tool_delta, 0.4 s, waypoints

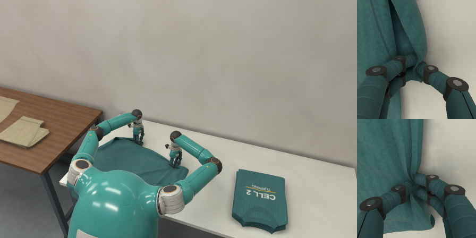R 3 1300 1259, -1 100 0, 63 0 78, 0, tips 0 -12 146, 12 4 147, -12 6 147. L -245 1300 1480, 2 100 3, 52 -4 85, 0, tips 0 7 147, 12 -5 147, -12 -5 147. Base. Camera 1319, 1 60 80, 100 -2 0

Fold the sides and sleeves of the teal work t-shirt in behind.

R499505490496500497500t500518491i500486493m500487494 L505512486491500495500t500481490i500512494m500513494 B500500500
